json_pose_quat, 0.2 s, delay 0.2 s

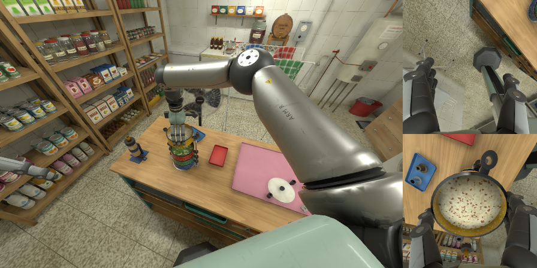R 643 -53 266, 0 -1 -100, -97 24 0, 126, tips 0 -78 143, 23 71 146, 0 77 145, -23 71 146. L 392 371 447, 0 0 -100, 0 -100 0, 126, tips 0 76 145, 23 -74 147, 0 -74 147, -23 -74 147. Base. Head -16 45. Camera 134 -20 756, 68 -20 -71, -28 -96 0
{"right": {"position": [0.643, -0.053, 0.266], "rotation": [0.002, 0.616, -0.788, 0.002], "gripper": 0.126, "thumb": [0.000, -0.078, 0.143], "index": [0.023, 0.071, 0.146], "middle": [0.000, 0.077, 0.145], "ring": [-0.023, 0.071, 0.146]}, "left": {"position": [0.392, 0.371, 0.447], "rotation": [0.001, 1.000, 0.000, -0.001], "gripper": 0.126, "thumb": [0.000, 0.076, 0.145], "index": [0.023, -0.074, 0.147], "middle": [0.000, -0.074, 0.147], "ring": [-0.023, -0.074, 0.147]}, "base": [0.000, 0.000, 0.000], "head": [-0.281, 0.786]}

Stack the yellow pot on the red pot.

{"right": {"position": [0.641, -0.053, 0.253], "rotation": [0.000, 0.616, -0.788, 0.005], "gripper": 0.122, "thumb": [0.000, -0.047, 0.151], "index": [0.023, 0.054, 0.150], "middle": [0.000, 0.065, 0.149], "ring": [-0.023, 0.050, 0.151]}, "left": {"rotation": [0.000, 1.000, 0.000, -0.001]}, "head": [-0.280, 0.786]}
